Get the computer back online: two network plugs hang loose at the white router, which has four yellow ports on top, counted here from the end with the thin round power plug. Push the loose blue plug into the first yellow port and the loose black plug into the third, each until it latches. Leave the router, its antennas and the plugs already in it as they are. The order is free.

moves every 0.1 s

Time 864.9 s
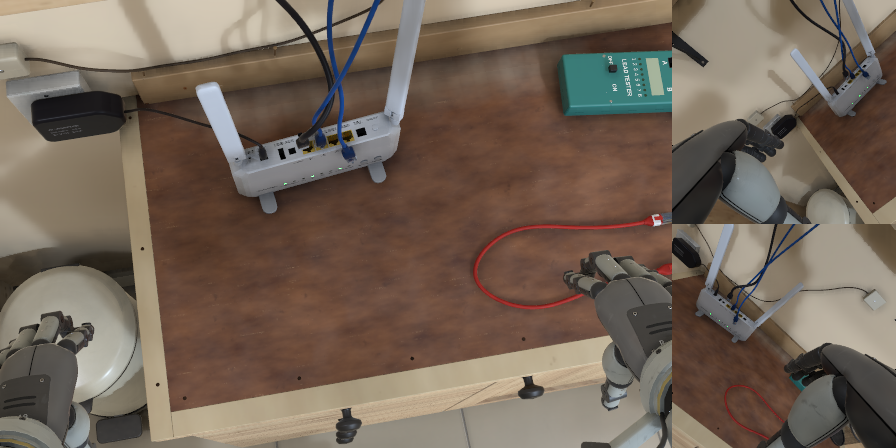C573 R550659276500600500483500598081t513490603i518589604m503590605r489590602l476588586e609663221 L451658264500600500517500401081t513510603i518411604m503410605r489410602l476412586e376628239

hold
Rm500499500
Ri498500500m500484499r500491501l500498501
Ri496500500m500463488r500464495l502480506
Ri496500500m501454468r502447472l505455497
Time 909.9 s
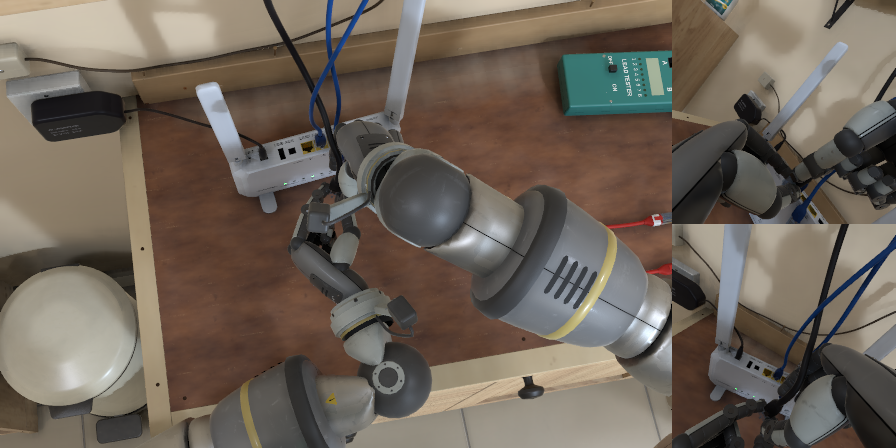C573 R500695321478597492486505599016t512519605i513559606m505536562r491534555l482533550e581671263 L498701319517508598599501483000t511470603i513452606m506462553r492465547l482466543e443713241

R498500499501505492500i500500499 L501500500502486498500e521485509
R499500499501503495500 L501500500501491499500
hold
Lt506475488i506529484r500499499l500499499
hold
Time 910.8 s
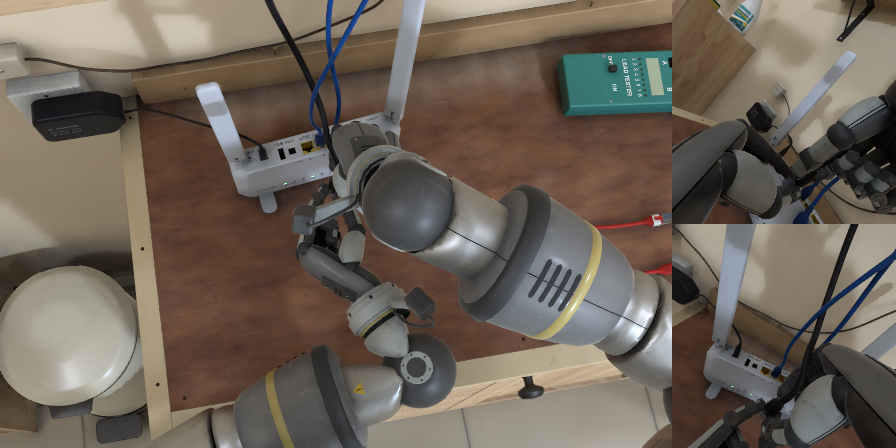C573 R499696321479598493488505599013t513522604i513557605m505537562r491534555l482533550e580670264 L498701319506507600600500494000t512470604i514452606m506462553r492464547l482465542e449709243

R500503500499497507500i500500501m500500501r500500501
R499502500t501509498i501492498m500500499r500500499l500500499
R500501500499499502500t500500501i499500500m499500500r499500500l500499500
Rt500502500i500498500m499500500l500499500
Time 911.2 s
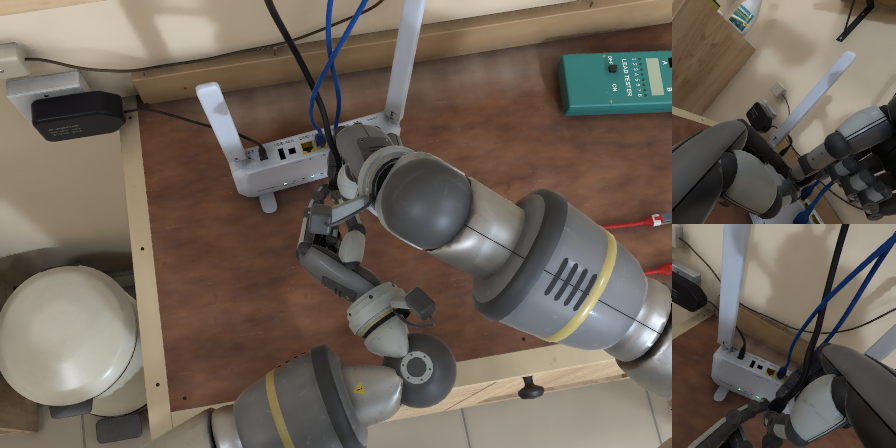C573 R499697321473596491485505599006t513526604i513553604m505536562r492534555l482533549e581672262 L498701319506507600600500494000t512470604i514452606m506462553r492464547l482465542e449709243

R500500500t499496501i499503502m500500501r500500501l500500501
Rt500501500i500501501
Rt500504500i500497500
R500499500t500505500i500493500
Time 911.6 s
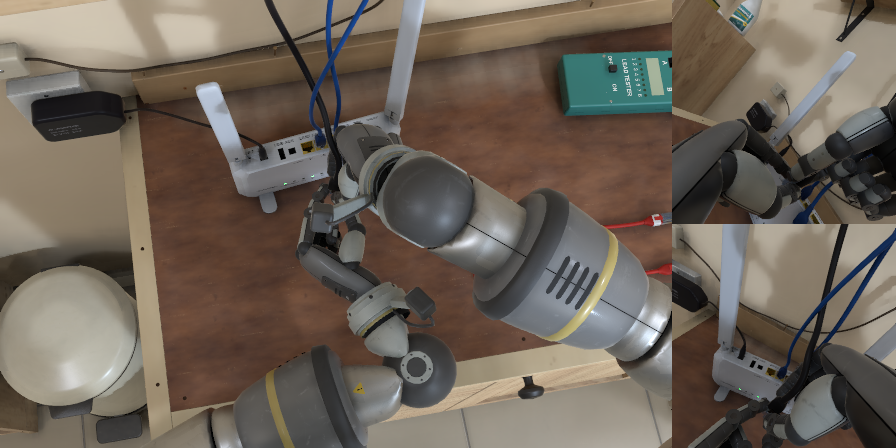C573 R499697321473596491485506599008t513526604i513555606m505536562r492534556l482533550e581672262 L498701319506507600600500494000t512470604i514452606m506462553r492464547l482465542e449709243

Rt500505500
Rt500499500i501494500
Rt501509498i502490497m500500499r500500499l500500499
Rt502523491i504477490m500500498r500500498l500500498
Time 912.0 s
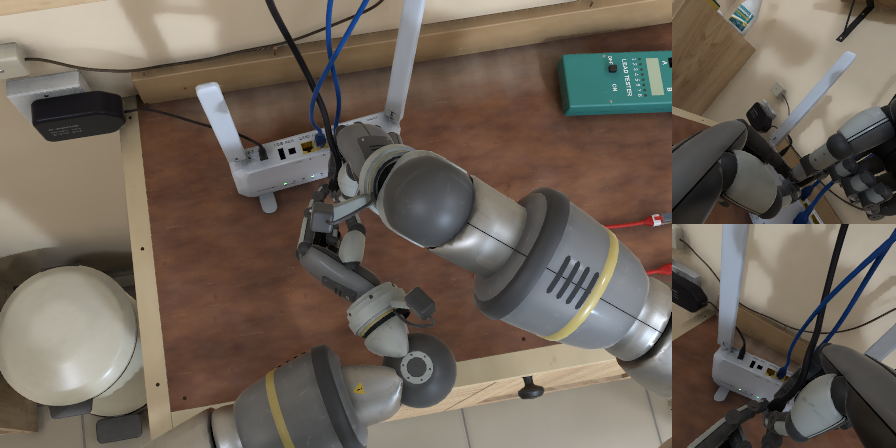C573 R499696321473596491485506599003t513527605i513550606m505536562r492534556l482533550e581671262 L498701319506507600600500494000t512470604i514452606m506462553r492464547l482465542e449709243

Rt504534482i507467480m500500497r500500497l501500498
Rt505534480i507466478m500500497l501501498
Rt505533481m500500497r500500498l501501498
Rt505529484i506469481m500500497r500500498l501500498
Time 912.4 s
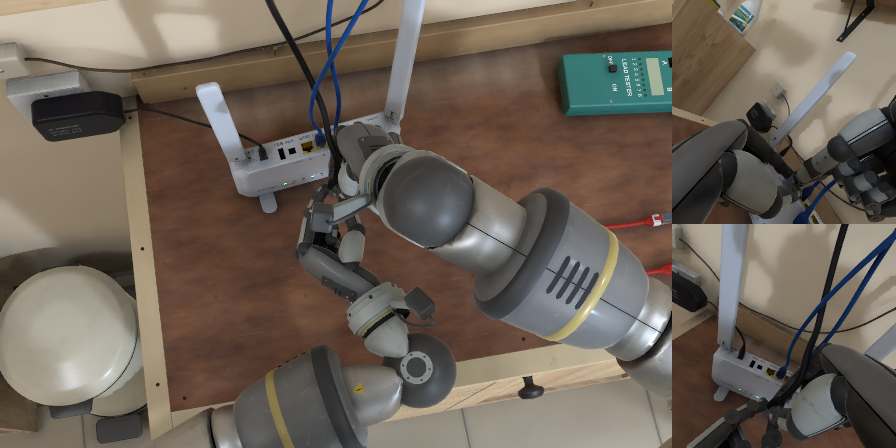C573 R499696321473596491485506599000t511532603i513548606m505537559r492534553l482534548e581671262 L498701319506507600600500494000t513470604i514452606m506462553r492464547l482465542e449709243

Rt504522490i505475488r500500498l500500498 Lt504481492i504523489
Rt503517493i503480491m500500497r500500498l500500498 Lt501493498i501508497
Rt504521491i504477489r500500498l500500498 Lt500501500i500499500
Rt503516494i503481492m500500498r500500498
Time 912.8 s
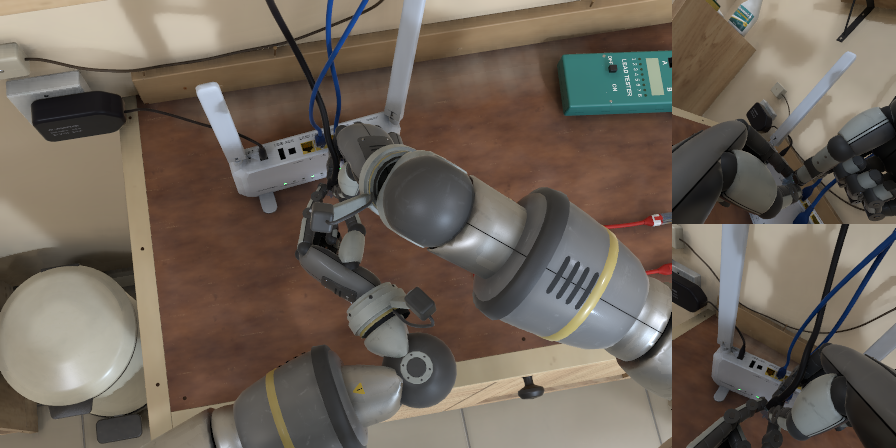C573 R499696321473596491485505599000t512532604i515549606m505537555r492534550l482533545e581671262 L498701319506507600600500494002t513471604i513450606m506462553r492464547l482465542e449709243

Rt503519492i502478490m500500498r500501498l500500498 Lt500501500
Rt504523490i505475488r500501498 Lt500501500i500500499
Rt502517494i503481492m500501498l500501499 Lt500503500i499498499
Rt503520492i504478490r500501499 Lt500506500i499494499m500501502r500501502l500501502
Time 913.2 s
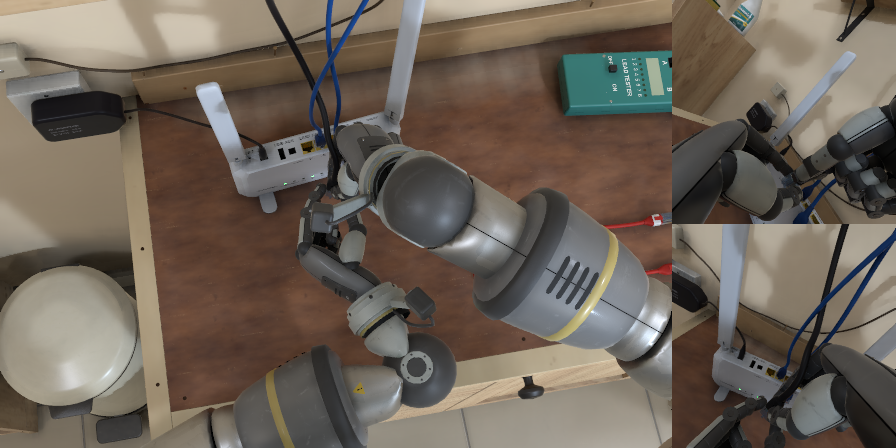C573 R499696321473596491485506599000t512531604i515548606m505537553r492534548l482534543e581671262 L498701319506507600600500494004t512472604i513448606m506462553r492464547l482465542e449709243

Rt503523489i503475487 Li499494499m500500504r500501503l500501503
Rt504526487i502472484l500501500 Lt500502501m500502505r500502506l501502505
Rt504530485i505469482r499501499 L500500499i500499500m500500505r500500504l500501503
Rt505532482i507467479 L499501493i500502501r500500502l500500503e496499503
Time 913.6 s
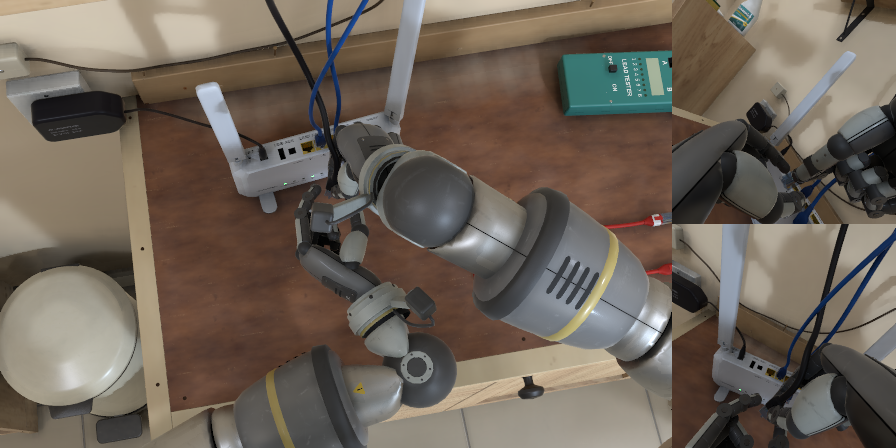C573 R499696321473596491485505599000t512532604i514548606m505538552r492535547l482535543e581671262 L498701319506507600600500494011t512477605i513443605m506464558r492466552l482467547e449709243

Rt506534481i508465478 L499502487m499499504r500500502l500500501e493501502
L497502486500501500500m499500502l500500501
L496502487499503500500m500500502l500500501
L493502491497508502500r500500502
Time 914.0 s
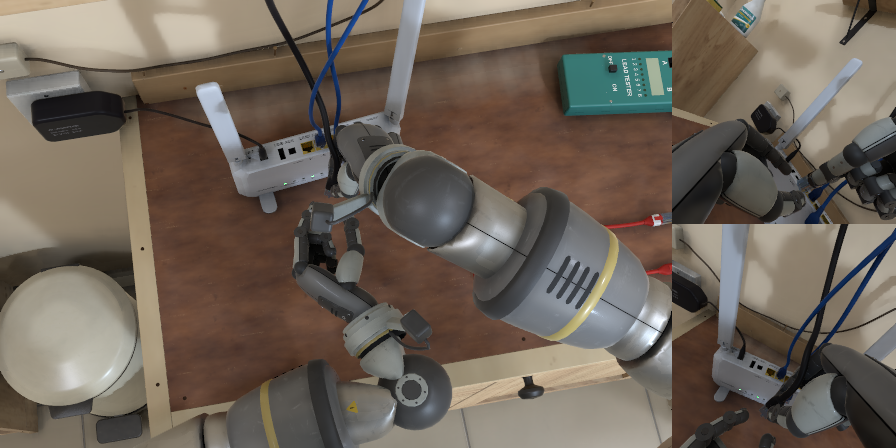C573 R499696321473596491485506599000t512532604i513548606m505538552r491536547l482535543e581672262 L497702314508508599600500492010t512476605i513445606m505463561r492466554l482467548e445710243

R500500500501499499500 L489502495495513503500m500500501l501501502
R499501501502496499500 L487502498494516503500
R499501501504492499500 L487502499493516503500
R500501501505490499500 L487502499493516504500e465508490
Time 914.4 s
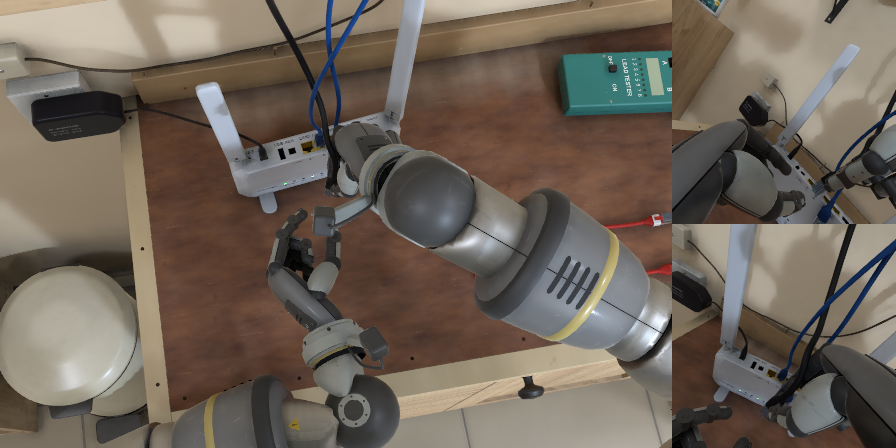C573 R499697322474596492479503598000t512532604i513548606m505538552r491536547l482535543e582672262 L493703312528517594596503471010t512476605i513445606m505464562r492466555l482468550e430713242

R500502501505489498500 L487502499494516504500e467510486
R500502501504489498500 L487503498494516503500
R500502501504490498500 L487502499494516503500
R500502501505490498500 L487502499494517503500
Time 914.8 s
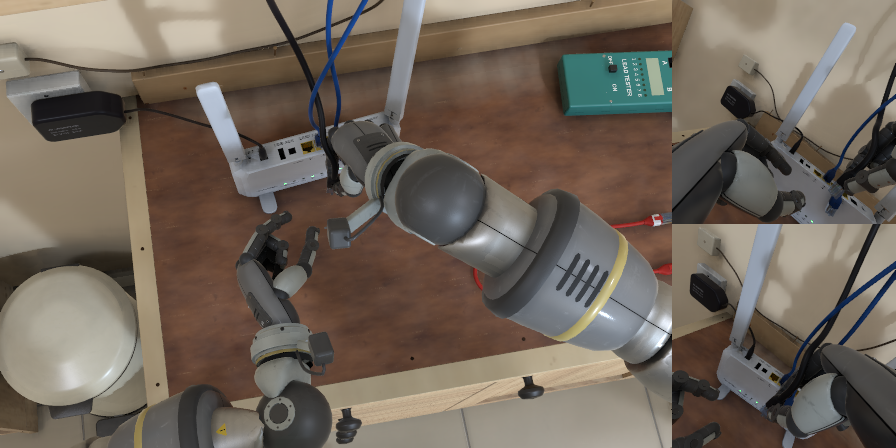C573 R499697322478597495465497593000t513532604i513548606m505538552r491536547l482535543e583672261 L488705311549527583586504449010t512476605i513445606m505464562r492466555l482468550e416715237

R500502501505489498500 L487502499494517503500
R500501501504489499500 L486502499494516504500e463485498
R500502501504490499500 L487502500494516504500e463482500
R500502501505490498500 L487502500494516503500e465481499
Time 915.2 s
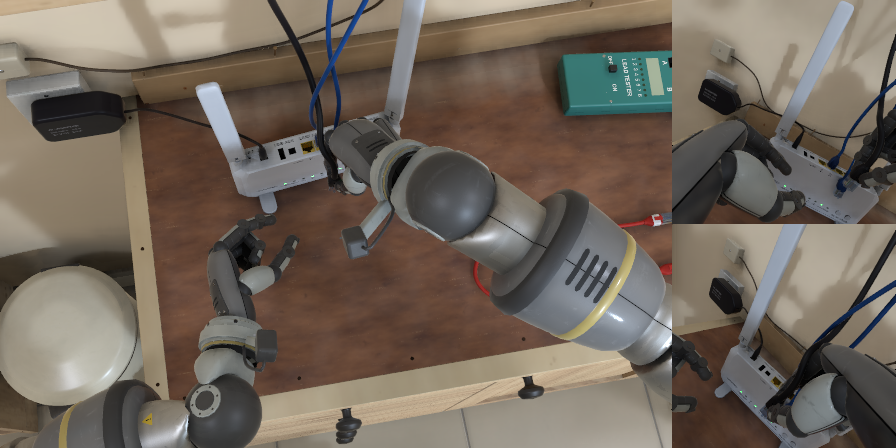C573 R500698323480598498451492587000t513532604i513548606m505538552r491536547l482535543e584672260 L483706310565537566570503429010t512476605i513445606m505464562r492466555l482468550e400709236

R500502501505490498500 L488502500494515503500
L492501500496510502500
R499500499501498500500
L500500500
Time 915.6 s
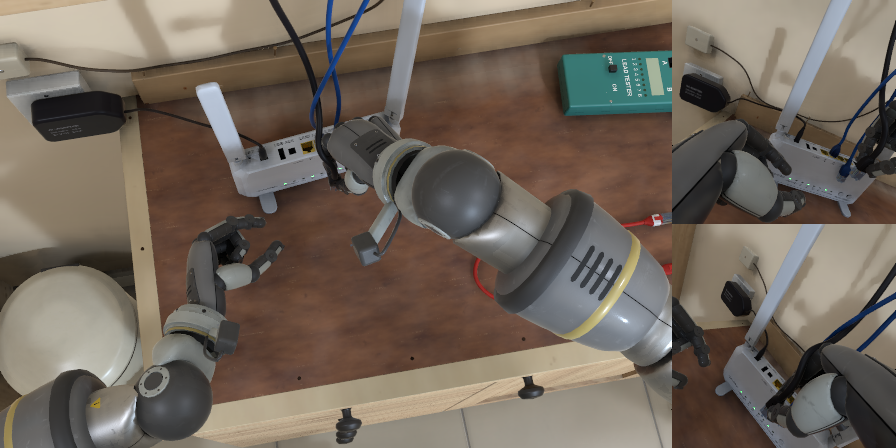C573 R500698323482598501443489581000t513532604i513548606m505538552r491536547l482535543e585672259 L480707310573542554559500419010t512476605i513445606m505464562r492466555l482468550e392704235

R500500500
hold
R500500500
hold
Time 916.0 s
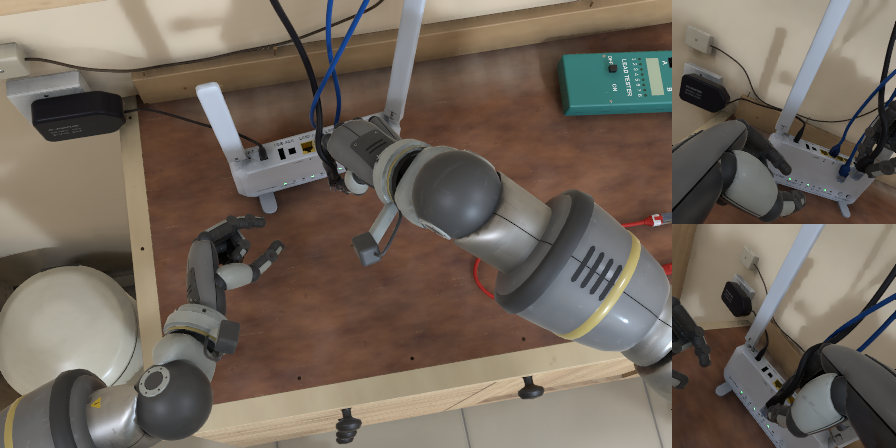C573 R500698323482598501443489581000t513532604i513548606m505538552r491536547l482535543e585672259 L480706310573542554559500420010t512476605i513445606m505464562r492466555l482468550e392704236

hold
hold
hold
hold
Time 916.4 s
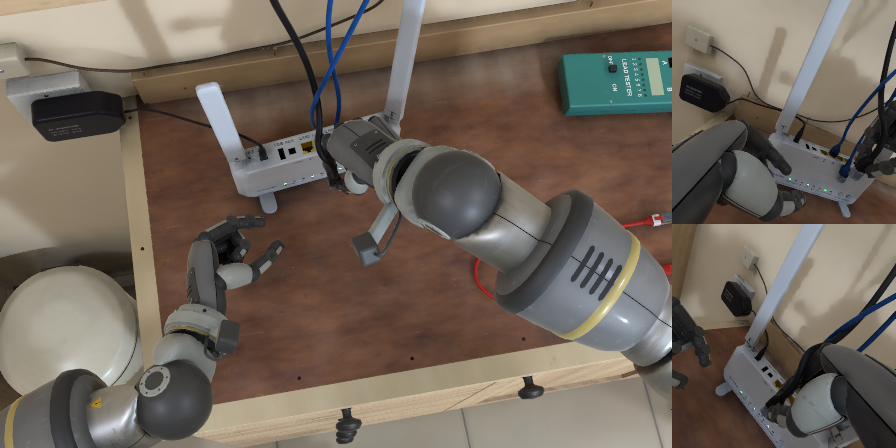C573 R500698323482598501443489581000t513532604i513548606m505538552r491536547l482535543e585672259 L480706310573542554559500420010t512476605i513445606m505464562r492466555l482468550e392704236

hold
R496500502497497498500
R493500505494495497500
R495500509496496498500
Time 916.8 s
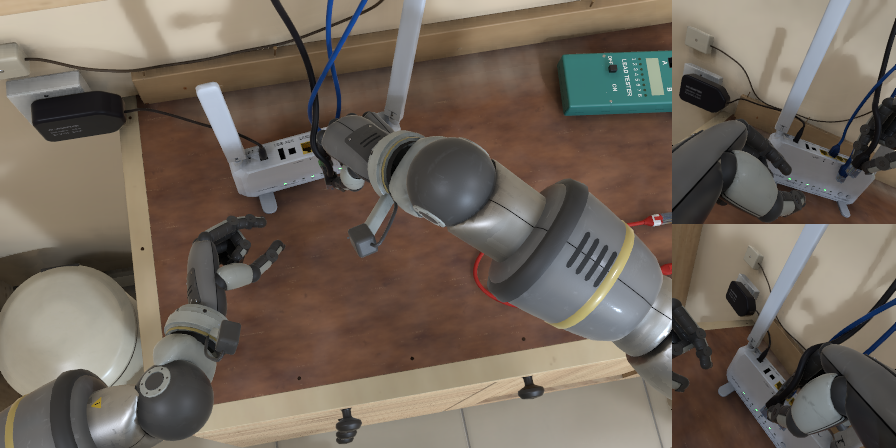C573 R498698324484599496440493580000t513533604i513548606m505538552r491536547l482535543e582672262 L480706310573542554559500420010t512476605i513445606m505464562r492466555l482468550e392704236

R502501511
R506501513500499499500
R505501514
R503501514
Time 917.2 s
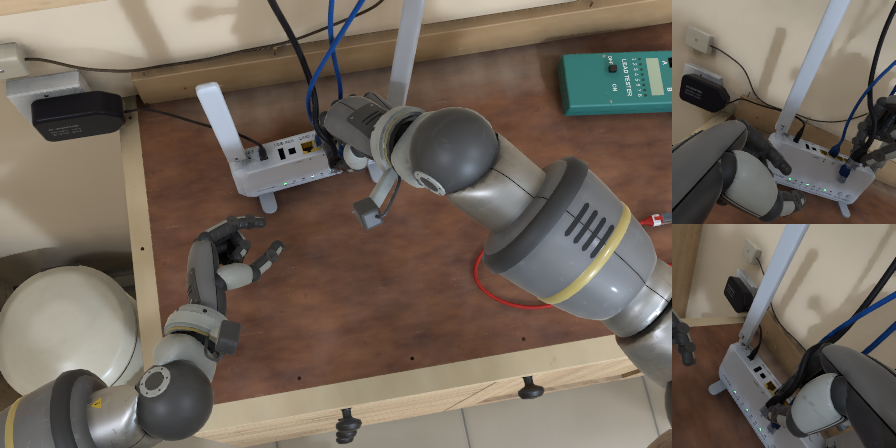C573 R500699329485599495438495579000t513533604i513548606m505538552r491536547l482535543e580672264 L480706310573542554559500420010t512476605i513445606m505464562r492466555l482468550e392704236

R503501513e495497504
R502500509e497496503
hold
hold
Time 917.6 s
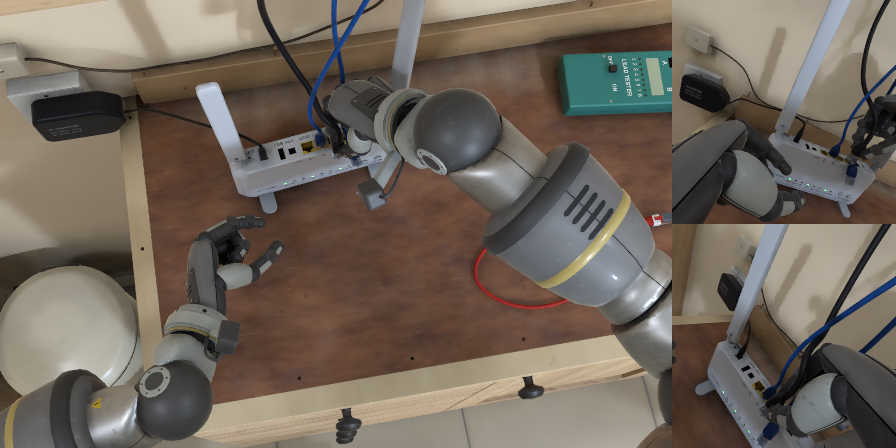C573 R500699333485599495438495579000t513532604i513548606m505538552r491536547l482535543e578671265 L480707310573542554559500420010t512476605i513445606m505464562r492466555l482468550e392704235

L500500500
hold
hold
R499501504499500500500
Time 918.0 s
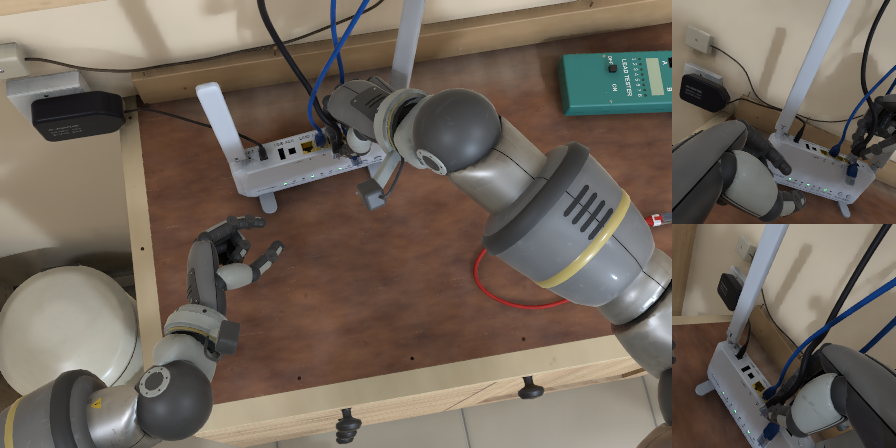C573 R500699333485599495438495579000t513532604i513548606m505538552r491536547l482535543e578671265 L480706310573542554559500420010t512476605i513445606m505464562r492466555l482468550e392704235

R499502508499500499500
R498502509499500499500
R499503508499500499500
R499504507499500499500
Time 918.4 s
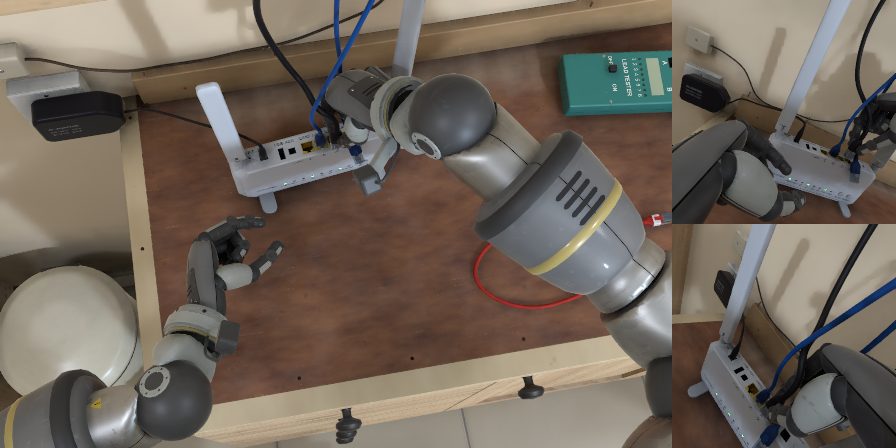C573 R500699336486599493438497579000t512533604i513548606m505538552r491536547l482535543e576671267 L480706310573542554559500420010t512476605i513445606m505464562r492466555l482468550e392704235

R498504506
R498504506
R498504505
R499503503
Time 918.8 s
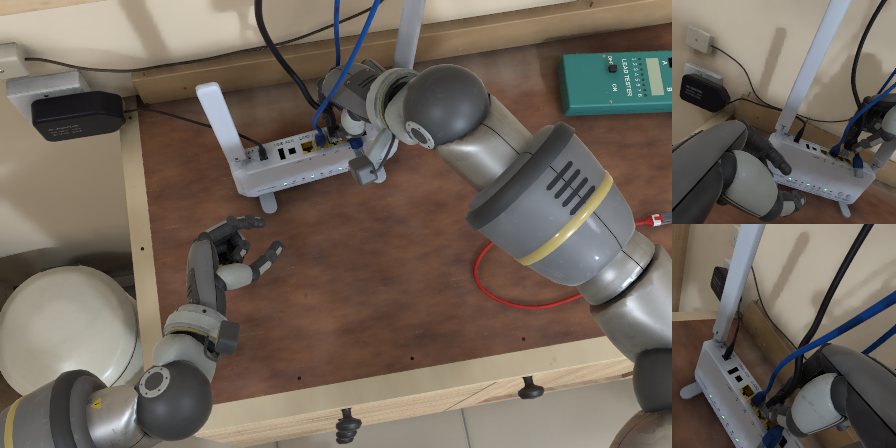C573 R499701339487599493438497579000t512533604i513548606m505538552r491536547l482535543e573671268 L480706309573542554559500420010t512476605i513445606m505464562r492466555l482468550e392704235

hold
hold
hold
R500501500
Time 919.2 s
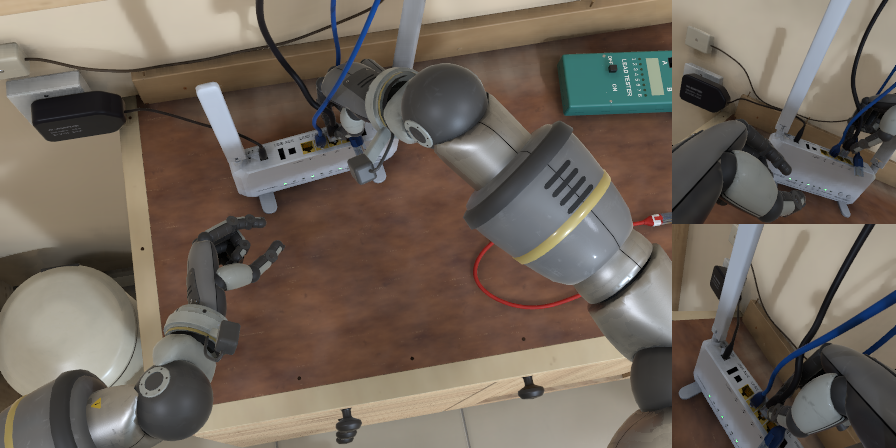C573 R499701339487599493438497579000t512533604i513548606m505538552r491536547l482535543e573672268 L480706310573542554559500420010t512476605i513445606m505464562r492466555l482468550e392704235

R500503500
R500504500
R500504500
R500504500
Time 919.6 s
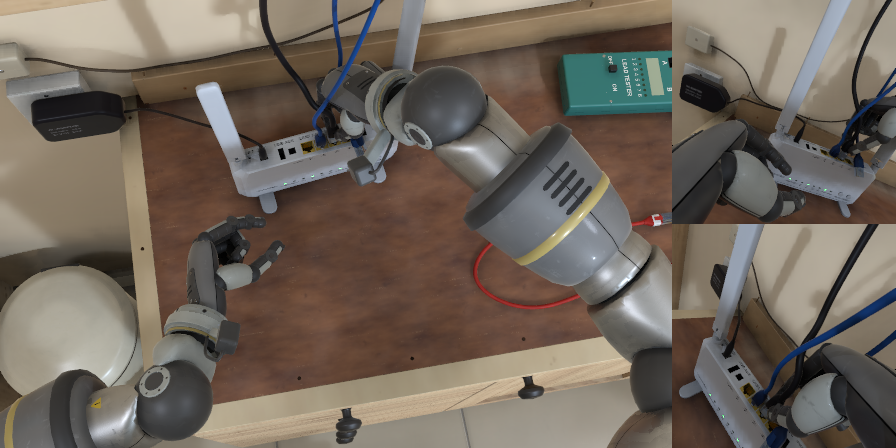C573 R499702339487599493438497579000t512533604i513548606m505538552r491536547l482535543e573672268 L480706310573542554559500420010t512476605i513445606m505464562r492466555l482468550e392704235

R500504500
R500504500
hold
R500504500
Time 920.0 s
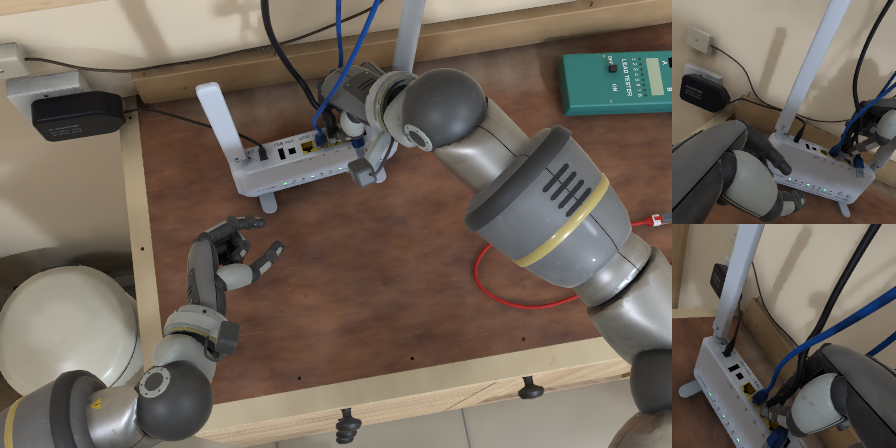C573 R499703339487599494438497579000t512533604i513548606m505538552r491536547l482535543e573672268 L480706309573542554559500420010t512476605i513445606m505464562r492466555l482468550e392704235

hold
R499503500
R499502500
hold
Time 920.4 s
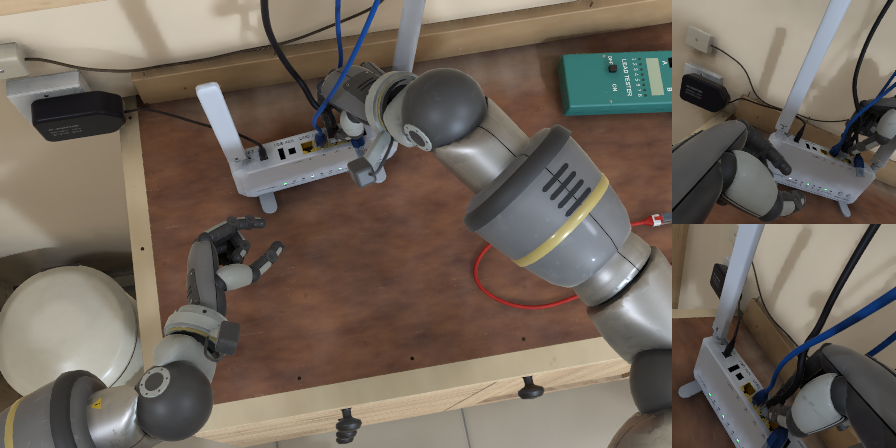C573 R499703339487599494438497579000t512533604i513548606m505538552r491536547l482535543e573672268 L480707309573542554559500420010t512476605i513445606m505464562r492466555l482468550e392704235

R501501500
hold
hold
R500500499
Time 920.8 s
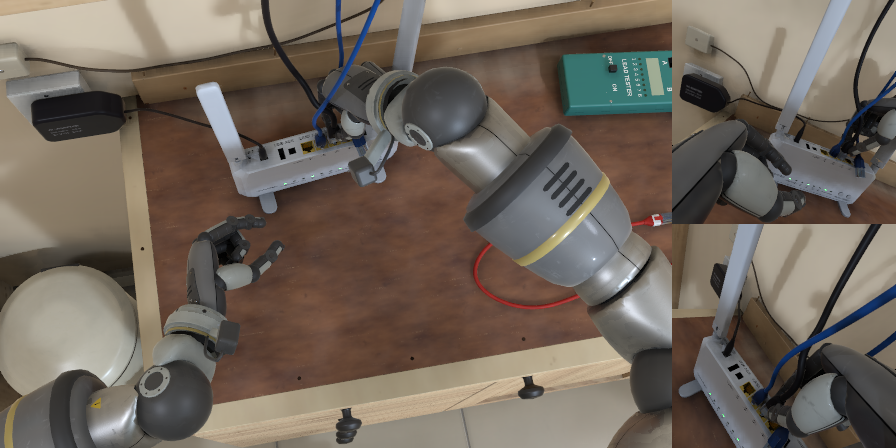C573 R499703339487599493438497579000t512533604i513548606m505538552r491536547l482535543e573672268 L480707310573542554559500420010t512476605i513445606m505464562r492466555l482468550e392704235

hold
R500502499
R500503499
hold
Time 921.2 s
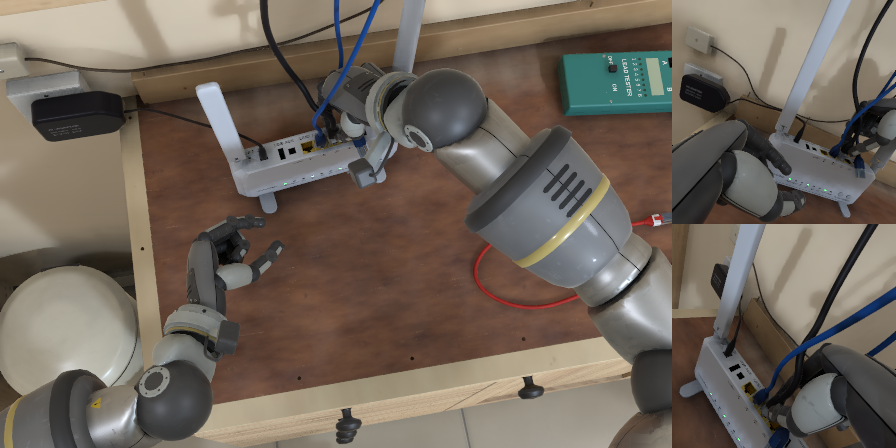C573 R499703339487599494438497579000t512533604i513549606m505538552r491536547l482535543e574672268 L480706309573542554559500420010t512476605i513445606m505464562r492466555l482468550e392704235

R501504500
hold
R500504499
R498503499
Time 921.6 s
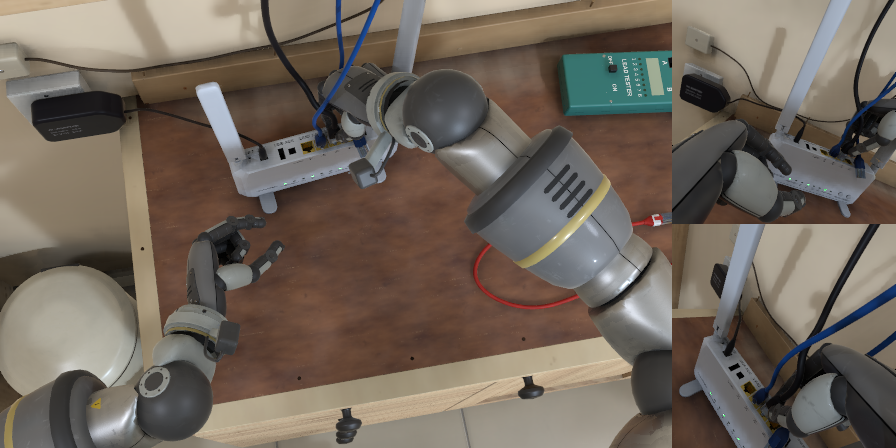C573 R499703339486599494438497579000t512533604i513549606m505538552r491536547l482535543e574673268 L480706309573542554559500420010t512476605i513445606m505464562r492466555l482468550e392704235

hold
R499502500
R499501501
R498502501
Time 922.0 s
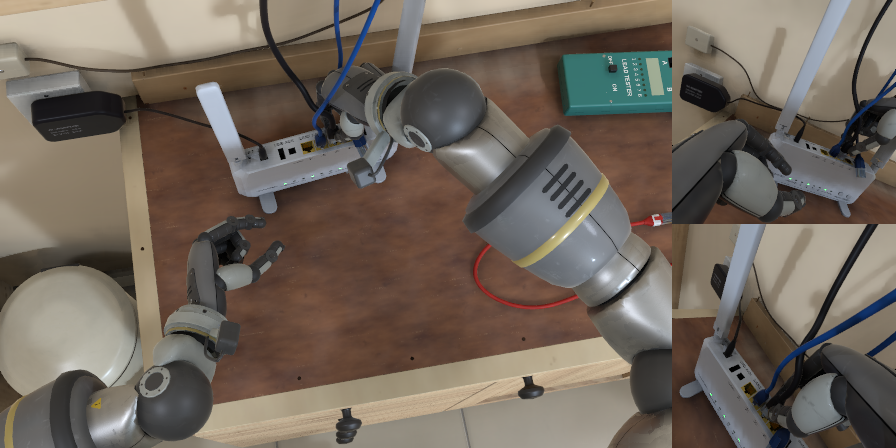C573 R499703339487599493439497579000t512533604i513548606m505538552r491536547l482535543e573672268 L480707309573542554559500420010t512476605i513445606m505464562r492466555l482468550e392704235

R498501501
R500500502
R500501502
R500502501
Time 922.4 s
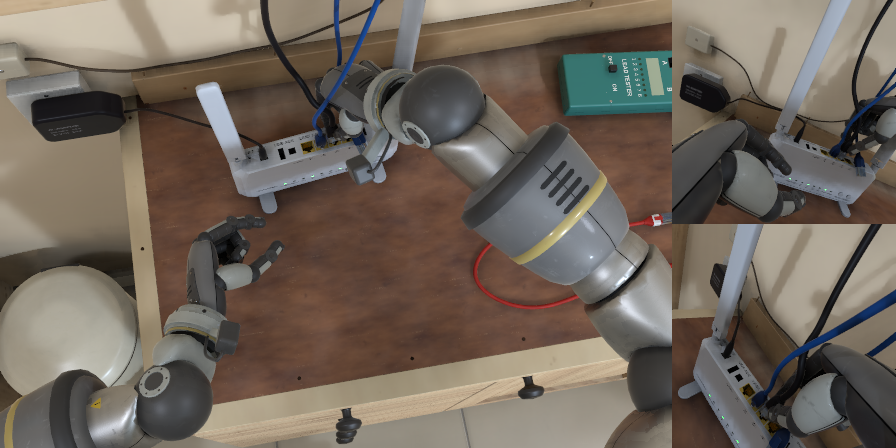C573 R499703339487599493438497579000t512532604i513548606m505538552r491536547l482535543e573672268 L480706310573542554559500420010t512476605i513445606m505464562r492466555l482468550e392704235

R500503500
R500504500
R500504501
R501504501
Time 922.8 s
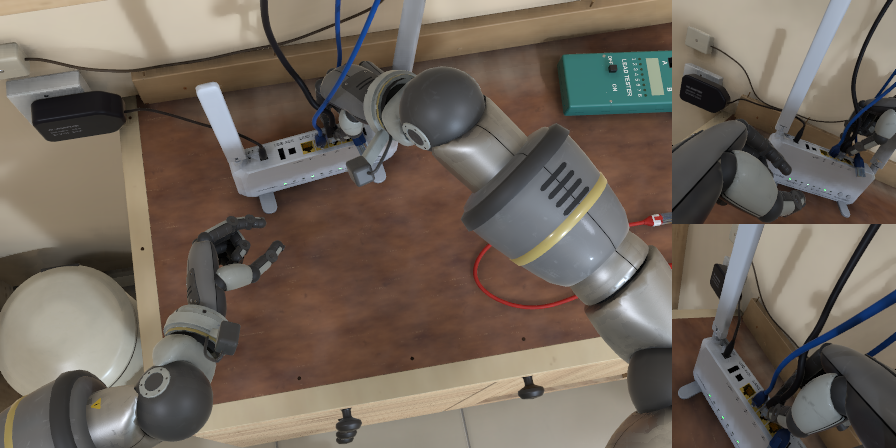C573 R499703339487599494438497579000t512532604i513548606m505538552r491536547l482535543e573673268 L480706309573542554559500420010t512476605i513445606m505464562r492466555l482468550e392704235

hold
R501502501
hold
R500503500
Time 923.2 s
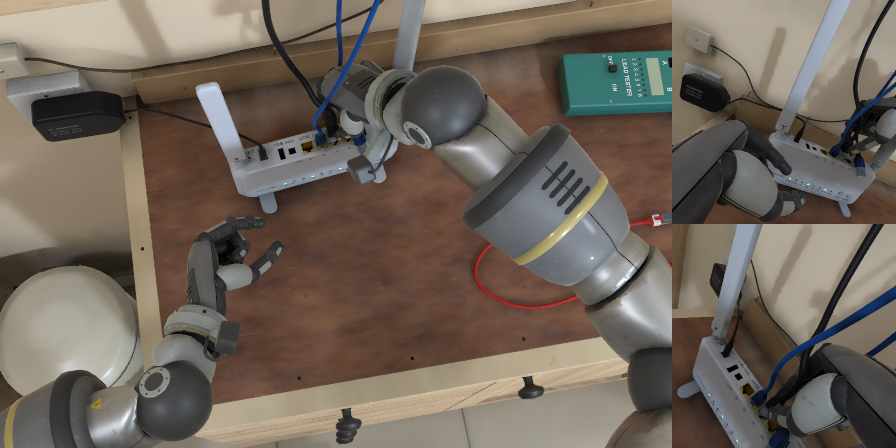C573 R499703339487599493438497579000t512532604i513548606m505538552r491536547l482535543e573673268 L480707309573542554559500420010t512476605i513445606m505464562r492466555l482468550e392704235

R500504500
hold
R500505500
R501505500
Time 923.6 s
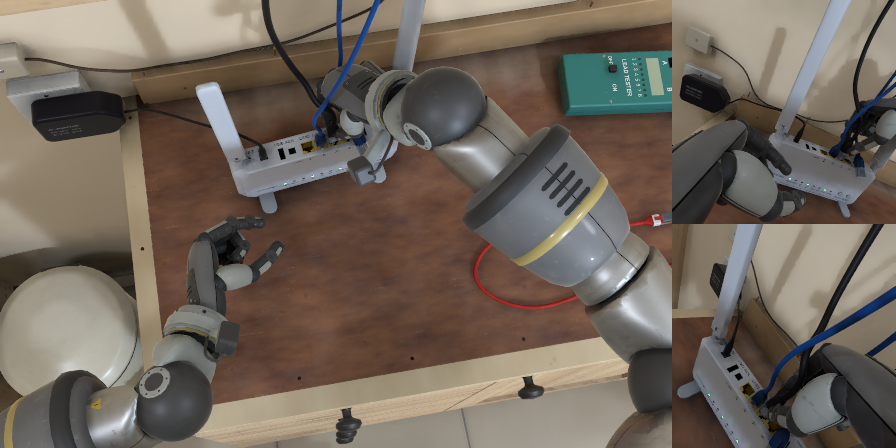C573 R499703339486599494438497579000t512532604i513548606m505538552r491536547l482535543e573673268 L480706309573542554559500420010t512476605i513445606m505464562r492466555l482468550e392704235

R502503500
R501503500
R500504500
hold
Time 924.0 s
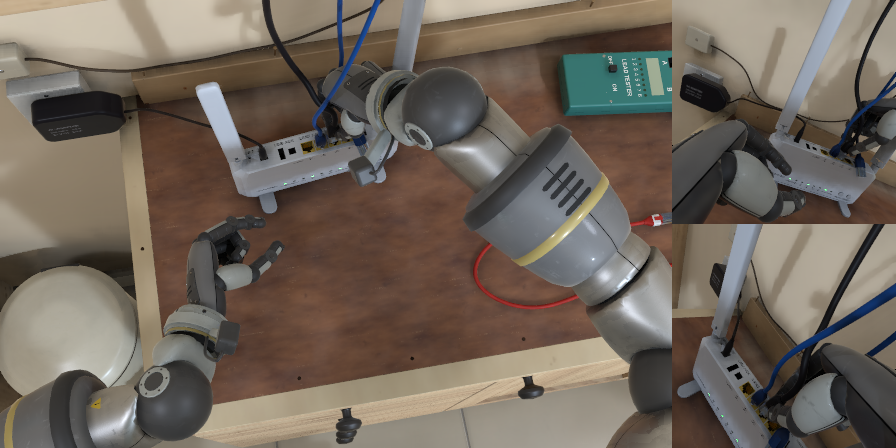C573 R499703339486599494438497579000t512533604i513548606m505538552r491536547l482535543e573673268 L480706309573542554559500420010t512476605i513445606m505464562r492466555l482468550e392704235

R500505500
hold
R501504500
R502503499
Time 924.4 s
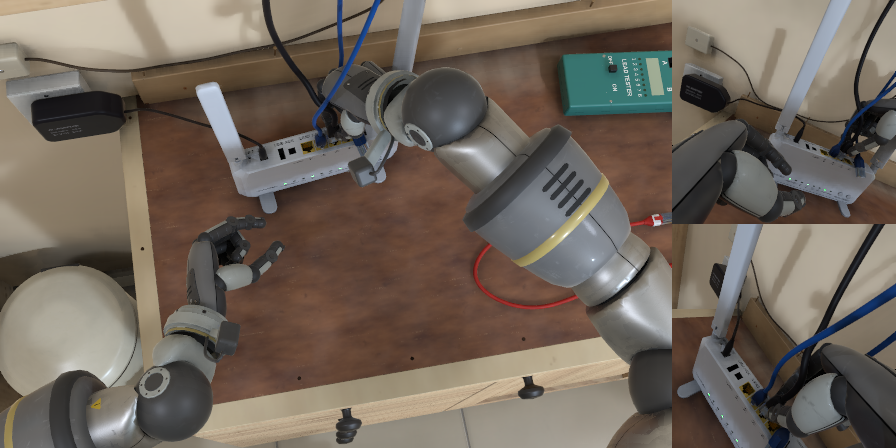C573 R499703339486599494438496579000t512533604i513548606m505538552r491536547l482535543e573673268 L480706309573542554559500420010t512476605i513445606m505464562r492466555l482468550e392704235

R501504499
hold
hold
R500505500
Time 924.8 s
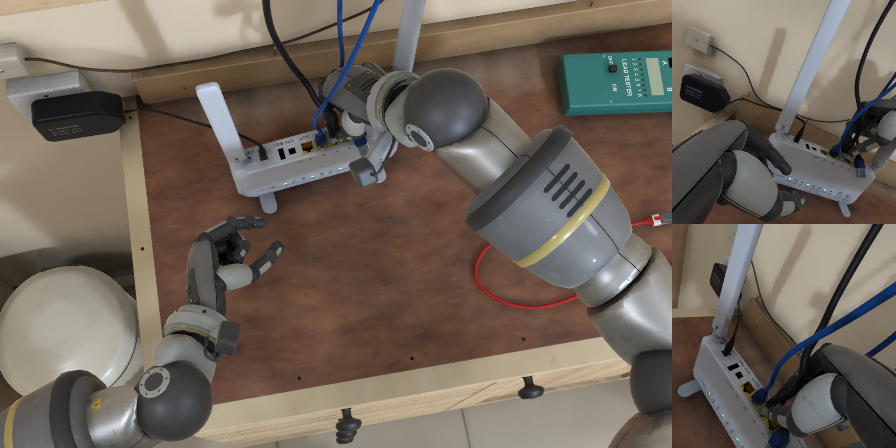C573 R499703339486599494439496579000t512533604i513548606m505538552r491536547l482535543e573673268 L480706309573542554559500420010t512476605i513445606m505464562r492466555l482468550e392704235

hold
R501504499
R500503498
hold
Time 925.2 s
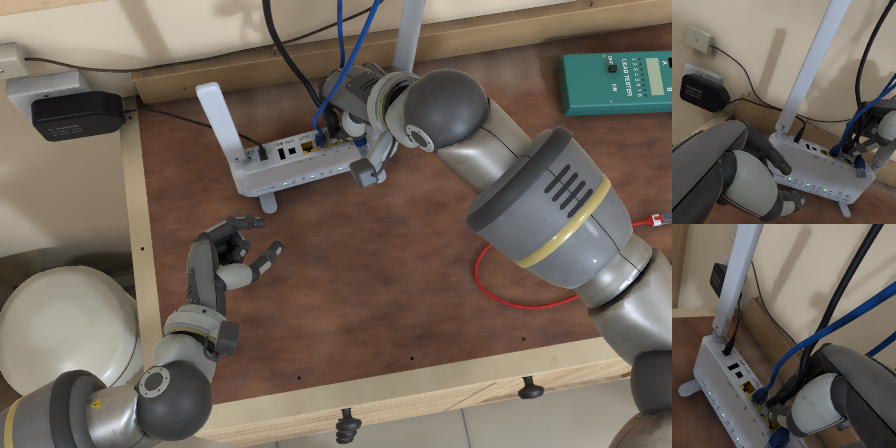C573 R499703339486599494438496579000t512533604i513548606m505538552r491536547l482535543e574673268 L480706309573542554559500420010t512476605i513445606m505464562r492466555l482468550e392704235

R500504499
R500505500
hold
R501505499
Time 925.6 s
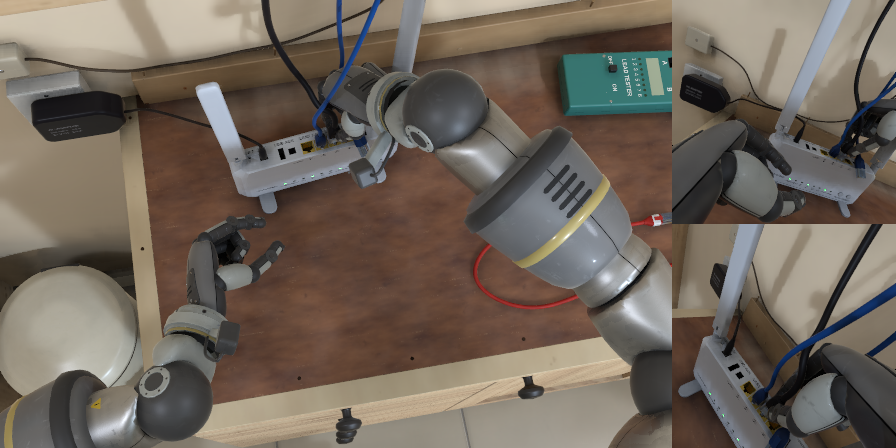C573 R499703339486599494439496579000t512533604i513548606m505538552r491536547l482535543e573673268 L480706309573542554559500420010t512476605i513445606m505464562r492466555l482468550e392704235

R500504498
R500504497
R500503497
R499502498
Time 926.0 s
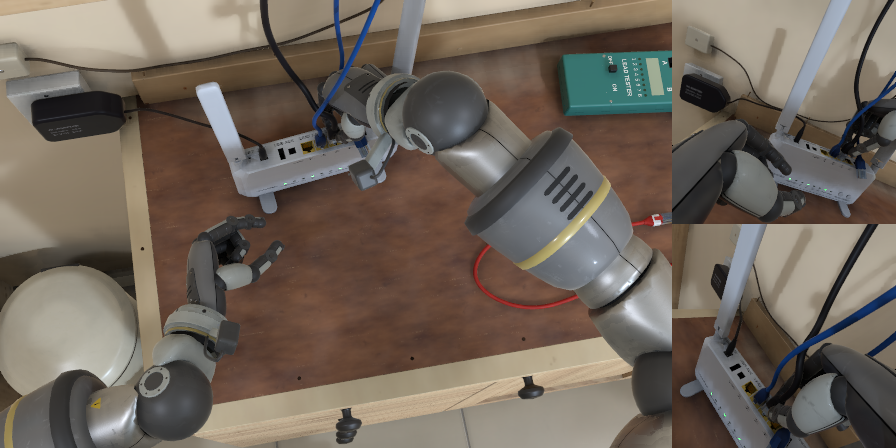C573 R499703338486599494439496579000t512533604i513549606m505538552r491536547l482535543e574673268 L480706310573542554559500420010t512476605i513445606m505464562r492466555l482468550e392704235

R499503499
R500503499
R499501499
R498502500
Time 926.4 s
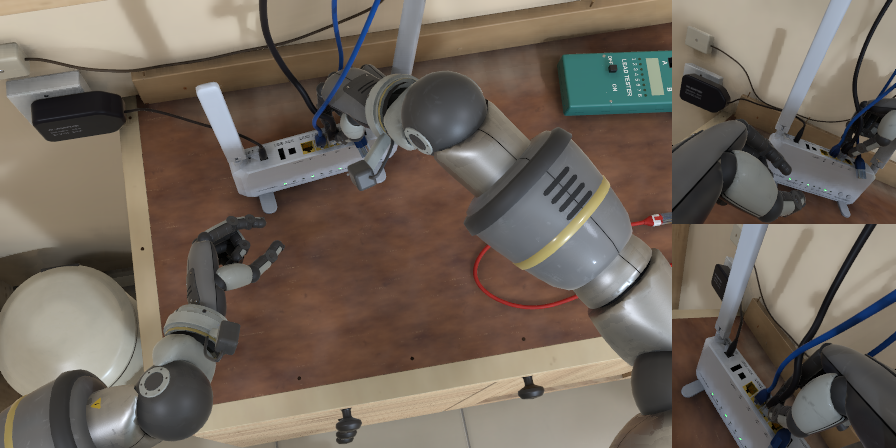C573 R499703338487599493439497579000t512533604i513548606m505538552r491536547l482535543e574673268 L480706309573542554559500420010t512476605i513445606m505464562r492466555l482468550e392704235

R498501501
R499500502
R498501502
R499503502
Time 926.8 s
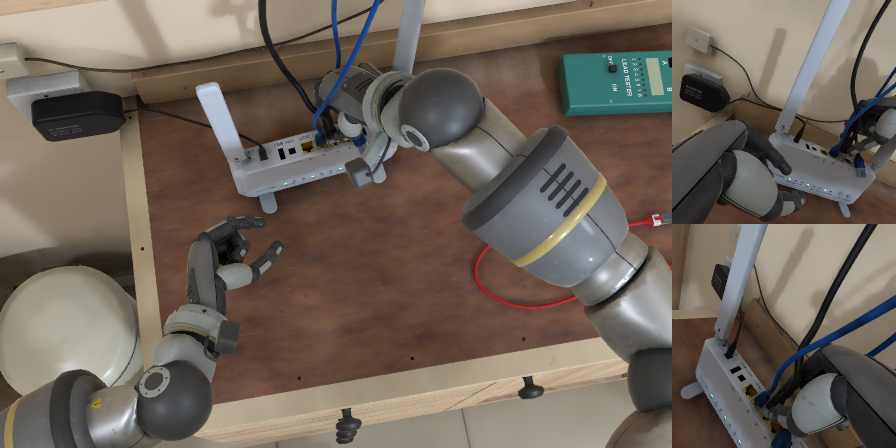C573 R498703339487599493438497579000t511533604i513548606m505538552r491536547l482535543e573673268 L480706310573542554559500420010t512476605i513445606m505464562r492466555l482468550e392704235

hold
R500504500
hold
R501504500
